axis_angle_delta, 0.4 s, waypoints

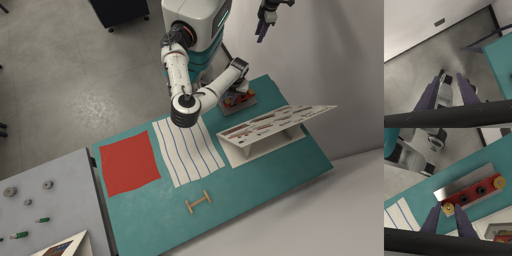R 303 -205 929, -1 0 -100, 97 26 -1, 36. L 300 214 980, 0 0 -100, 52 -85 0, 46. Base. Camera 370 -685 1758, -18 30 -94, 89 46 -2

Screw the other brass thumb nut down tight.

right position: 0.0 0.0 0.0; rotation: 0.00 0.00 1.00 47.6
left position: 0.0 0.0 0.0
